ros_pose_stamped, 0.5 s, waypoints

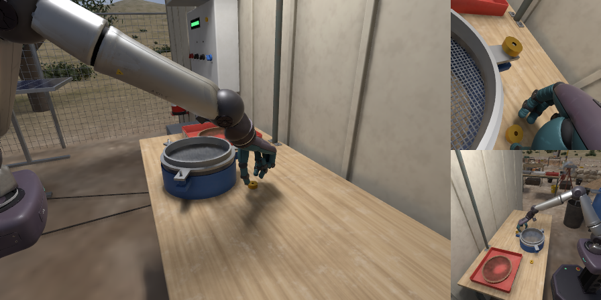R 624 -217 837, 0 0 -100, 97 23 0, 35, tips 15 22 124, 24 72 125, 6 72 125, -10 40 66, -21 39 59. Base. Camera 243 -674 1162, 50 77 -39, 83 -56 -4
pose: {position: {x: 0.6239, y: -0.2169, z: 0.8366}, orientation: {x: -0.620, y: -0.785, z: -0.001, w: 0.002}}
gripper: {position: 0.0350}
thumb: {thumb_x: 0.0151, thumb_y: 0.0218, thumb_z: 0.1242}
index: {index_x: 0.0237, index_y: 0.0720, index_z: 0.1251}
middle: {middle_x: 0.0059, middle_y: 0.0717, middle_z: 0.1248}
ring: {ring_x: -0.0098, ring_y: 0.0400, ring_z: 0.0659}
little: {little_x: -0.0213, little_y: 0.0390, little_z: 0.0592}
base: {forward: 0.0000, left: 0.0000, turn_left: 0.000}

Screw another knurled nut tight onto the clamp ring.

pose: {position: {x: 0.6241, y: -0.2171, z: 0.8173}, orientation: {x: -0.620, y: -0.785, z: -0.001, w: 0.002}}
gripper: {position: 0.0353}
thumb: {thumb_x: 0.0153, thumb_y: 0.0220, thumb_z: 0.1242}
index: {index_x: 0.0237, index_y: 0.0719, index_z: 0.1251}
middle: {middle_x: 0.0060, middle_y: 0.0718, middle_z: 0.1248}
ring: {ring_x: -0.0098, ring_y: 0.0400, ring_z: 0.0661}
little: {little_x: -0.0209, little_y: 0.0388, little_z: 0.0584}
base: {forward: 0.0001, left: 0.0001, turn_left: 0.000}
